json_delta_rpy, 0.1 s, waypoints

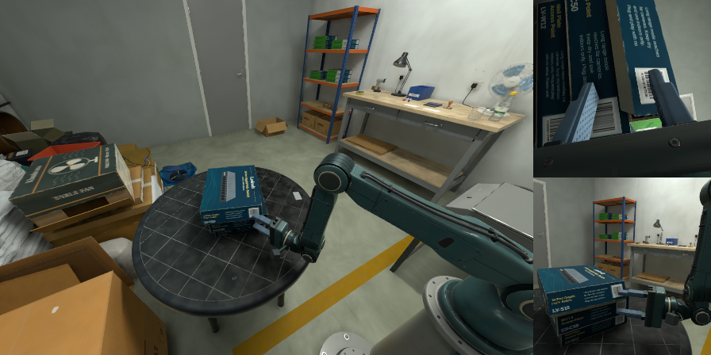R 514 273 851, 88 47 4, -6 3 100, 52. Camera 97 458 1383, 71 -39 -58, -48 -88 0

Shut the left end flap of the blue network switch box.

{"arm": {"position": {"x": -0.9, "y": 0.4, "z": 10.4}, "rotation": {"roll": -0.1, "pitch": 0.0, "yaw": 0.0}}}
